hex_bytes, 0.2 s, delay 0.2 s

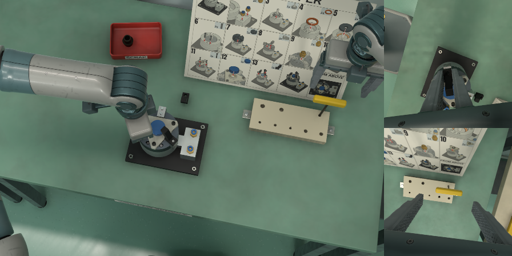R 344 1115 477, 0 100 0, 98 0 -19, 105. L -113 1194 396, 0 100 0, -31 0 95, 18. Base. Camera 1328, 1 95 32, 100 -1 0

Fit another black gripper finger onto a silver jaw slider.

8008008008008008002E68008078728028047E4FFF800800800
